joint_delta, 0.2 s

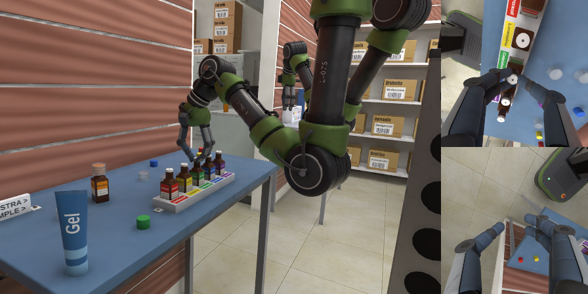R joints 17 20 124 -17 -111 -163, 500 -376 998, -5 5 -100, -70 71 7, 33, tips 0 -25 146, 12 24 146, -12 24 146. L joints -2 -6 134 -14 -94 -161, 421 228 888, -6 -3 -100, 93 37 -7, 7, tips 0 12 145, 12 -12 146, -12 -11 145. Torso joints 568. Base. Camera -155 765 1091, 66 -72 -22, -74 -68 4

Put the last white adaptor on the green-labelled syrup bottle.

R499502497499500500501t500500500i500500500m500500500 L501498491501507502493t500491497i500507498m500506499 T499 B500500500
